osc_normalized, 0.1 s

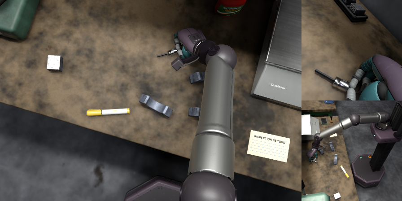R 766 209 2, -11 15 -98, 83 56 -1, 0, tips 18 37 106, 19 52 108, 7 45 63, -10 43 56, -22 42 51. Camera 472 223 864, 12 3 -99, 28 -96 1

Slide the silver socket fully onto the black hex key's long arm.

[-0.004, 0.006, -0.001, 0.007, 0.002, 0.001, 0.99, 0.000, 0.000, 0.000, 0.000, 0.000, 0.000, 0.000, 0.000, 0.000, 0.000, 0.000, 0.000, 0.000, 0.000, 0.000]
